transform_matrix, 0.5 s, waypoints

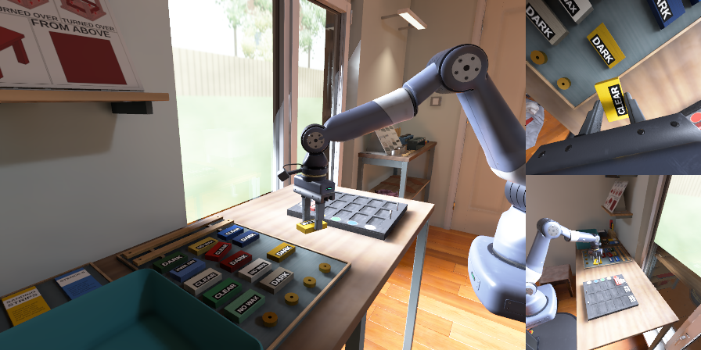R 556 209 86, 0 0 -100, 88 -48 0, 39. Base. Camera 313 886 395, 49 -84 -24, -87 -50 -1
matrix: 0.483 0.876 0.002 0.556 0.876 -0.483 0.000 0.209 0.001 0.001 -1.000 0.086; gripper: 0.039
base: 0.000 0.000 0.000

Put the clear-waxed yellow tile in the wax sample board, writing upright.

matrix: 0.999 0.033 -0.003 0.565 0.033 -0.999 -0.005 0.081 -0.003 0.005 -1.000 0.086; gripper: 0.030
